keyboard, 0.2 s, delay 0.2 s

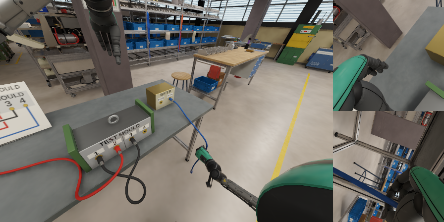R 281 670 433, 47 38 80, -86 -1 51, 0, tips 17 40 106, 20 48 107, 6 45 62, -10 43 56, -22 42 51. L -175 104 443, 0 100 0, 34 0 -94, 96, tips 15 12 123, 21 -106 124, 4 -106 125, -13 -107 122, -28 -104 102. Base. Camera 1313, 3 62 78, 100 -4 0

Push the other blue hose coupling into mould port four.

R> d10 r29 s11 k5 e2 j4
